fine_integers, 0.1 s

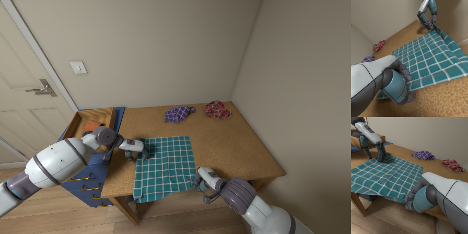R 412 -138 830, -1 29 -96, 100 3 0, 0, tips 20 51 153, 30 63 155, 6 60 154. L 602 162 821, 0 1 -100, -23 97 1, 36, tips 21 -30 153, 30 -86 154, 6 -86 154. Base. Head -6 41. Camera 165 -8 1507, 75 -8 -66, -10 -99 0
41213,-13846,83039,-20288,-20933,-3019,0,2005,5062,15337,2970,6260,15476,603,6033,15371,60165,16249,82141,3642,-31171,-99,3636,2086,-2965,15318,2984,-8640,15431,574,-8642,15409,0,0,0,-1009,7203

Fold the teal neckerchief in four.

41219,-13875,83027,-20295,-20929,-3002,0,2427,7800,14207,2894,4344,14658,699,5379,14997,60077,18076,82031,3638,-31149,-118,3652,2098,-2939,15321,2981,-8646,15429,577,-8648,15405,-1,-13,1,-1017,7204
